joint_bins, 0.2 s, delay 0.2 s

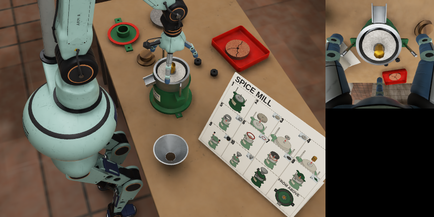R joints 0 -3 135 0 39 -60, 297 0 207, 1 0 -100, 50 86 0, 142, tips 0 -91 142, 79 45 142, -78 45 142. Torso joints 269. Base. Camera -63 -894 1275, 20 54 -82, 94 -34 0

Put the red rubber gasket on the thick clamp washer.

104 122 125 124 138 155 255 128 128 128 128 128 128 128 128 128 128 128 128 128
